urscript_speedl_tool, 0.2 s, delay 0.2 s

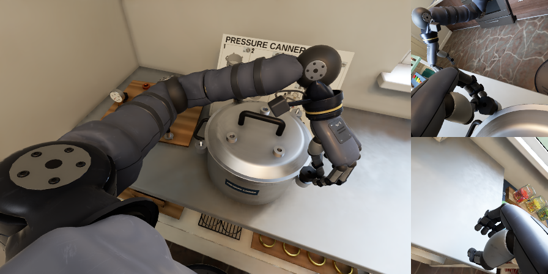R 509 463 51, 0 100 0, 43 0 90, 34, tips 16 22 124, 21 71 125, 4 72 125, -13 72 121, -28 74 109. L 235 377 214, 0 100 0, -53 0 85, 0, tips 3 -52 116, 23 -60 125, 7 -58 125, -10 -44 56, -22 -42 51. Base. Head 41 50. Camera 559, 0 76 65, 100 0 0

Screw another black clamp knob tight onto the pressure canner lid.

speedl(in_tool([0.000, 0.000, 0.000, 0.00, 0.00, 0.00]), a=5) # right
rq_move(164) # right
set_thumb([0.000, 0.000, 0.000]) # right
set_index([0.000, 0.000, 0.000]) # right
set_middle([0.000, 0.000, 0.000]) # right
set_ring([0.000, 0.000, 0.000]) # right
set_little([0.000, 0.000, 0.000]) # right
speedl(in_tool([-0.003, 0.000, -0.042, 0.00, 0.00, 0.00]), a=5) # left
rq_move(251) # left
set_thumb([-0.001, 0.011, 0.003]) # left
set_index([0.000, 0.000, 0.000]) # left
set_middle([0.000, 0.000, 0.000]) # left
set_ring([0.000, 0.006, 0.012]) # left
set_little([-0.002, 0.000, 0.005]) # left
set_base([0.000, 0.000, 0.01])
set_head([0.00, 0.00])
